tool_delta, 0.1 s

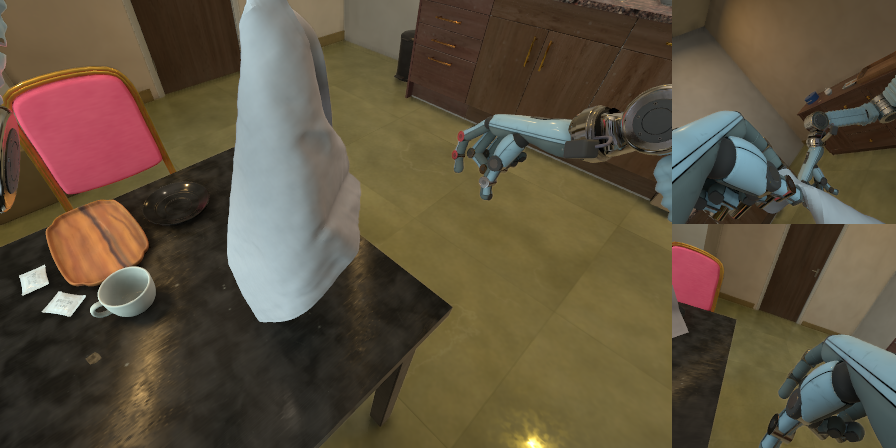R 224 350 445, -24 97 -9, -37 0 93, 28, tips 17 53 128, 16 124 127, 7 70 82, -9 63 72, -20 61 63. L -76 71 392, 26 97 -1, -96 26 1, 0, tips 20 -81 126, 18 -93 127, 7 -62 75, -10 -65 58, -22 -63 51. Head 3 46. Camera 1378, 0 72 69, 100 0 0

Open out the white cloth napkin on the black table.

R500500500500500500499t499500500i500500500m500500500r500500500l501500499 L500500500t498479490i504523490m501499497r500500500l501500500 E500500
